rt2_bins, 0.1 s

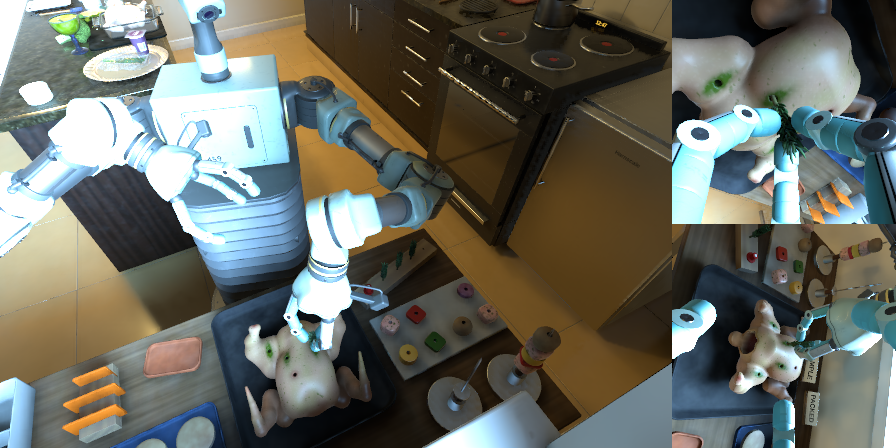R 397 42 281, 28 74 -62, 89 3 45, 100, tips 0 -58 147, 50 29 147, -50 29 147. L 579 145 131, 21 -23 -95, 97 17 18, 12, tips 0 15 146, 10 -6 145, -14 -6 147. Base. Camera 883 160 739, -67 7 -74, 15 99 -4

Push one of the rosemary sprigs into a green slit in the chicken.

0 128 128 128 128 128 128 75 128 128 128 128 128 128 128 128 128 127 128 132 130 128 128 224 128 129 128 129 127 129 127 127 128 128 128 128
